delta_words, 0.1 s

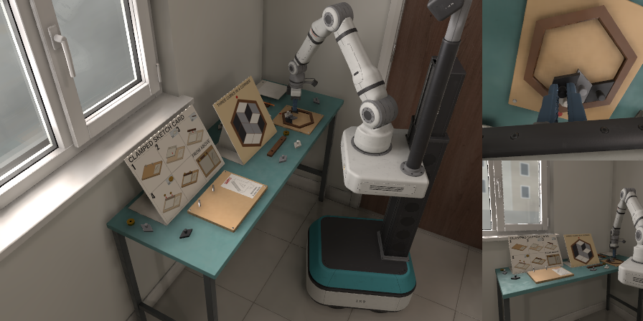R 256 1173 1873, 1 100 0, -11 0 -99, 10. Base. Camera 1231, -1 63 78, 100 1 0

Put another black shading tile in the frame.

R down 14 away 1 tipaway 0 close 10
